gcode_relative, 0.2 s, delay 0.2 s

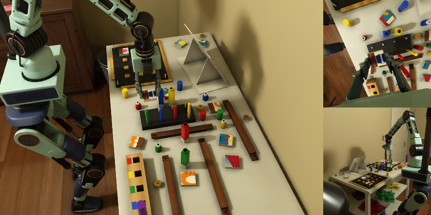R 442 -189 959, 0 -1 -100, 100 0 0, 49. Base. Camera 383 -996 1730, 9 68 -73, 98 -17 -4

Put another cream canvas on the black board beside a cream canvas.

G91 G1 X-11.4 Y52.5 Z-12.1 A0.0 B0.0 C0.0 S41.2
